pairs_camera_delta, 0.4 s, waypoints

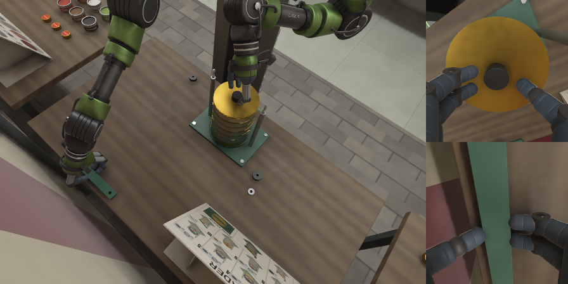R -398 108 875, -6 46 89, 66 -65 38, 23, tips 0 -20 128, 12 20 130, -12 20 130. L 73 -145 777, -7 44 90, 24 88 -41, 45, tips 0 32 146, 12 -30 147, -12 -30 147. Base. Camera 851, 6 -46 -89

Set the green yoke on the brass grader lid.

R: position x=+0 y=-4 z=-8 rotation rx=-0.1 ry=-0.1 rz=+0.0 grip=-15 thumb thumb_x=+0 thumb_y=+7 thumb_z=-3 index index_x=+0 index_y=-6 index_z=-2 middle middle_x=+0 middle_y=-6 middle_z=-2 | L: position x=+1 y=-1 z=-1 grip=-1 thumb thumb_x=+0 thumb_y=+0 thumb_z=+0 index index_x=+0 index_y=+0 index_z=+0 middle middle_x=+0 middle_y=+0 middle_z=+0 | base forward=+0 left=+0 turn_left=+0.0
